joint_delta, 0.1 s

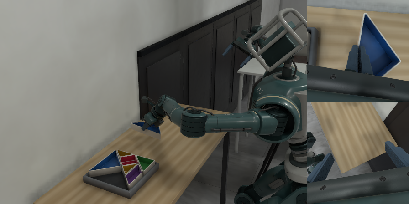R joints 10 70 51 116 -64 107 -40, 315 -380 322, 51 54 -67, 86 -36 36, 110. L joints 99 41 -104 97 -114 52 50, 610 144 115, 62 -19 -76, -30 -95 0, 4. Torso joints 305. Base. Camera -3 1428 841, 37 -84 -39, -92 -39 -3

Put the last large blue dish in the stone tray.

R500501500499501500500500 L511567489505526484450496 B500500500
